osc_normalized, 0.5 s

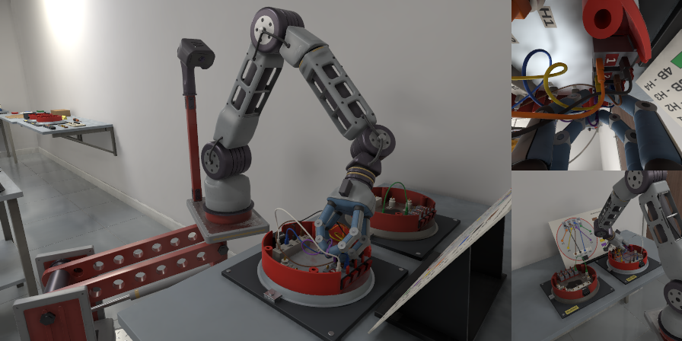R 372 -538 80, -60 -36 -71, 45 -89 7, 13, tips 18 -15 145, 18 13 144, -18 8 147, -18 -8 147. Base. Camera 22 -1037 414, 34 90 -27, 93 -36 -2

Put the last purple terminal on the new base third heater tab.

[-0.003, -0.006, 0.019, -0.023, -0.019, 0.074, 0.57, 0.000, 0.000, 0.000, 0.000, 0.000, 0.000, 0.000, 0.000, 0.000, 0.000, 0.000, 0.000, 0.000, 0.000, 0.000]
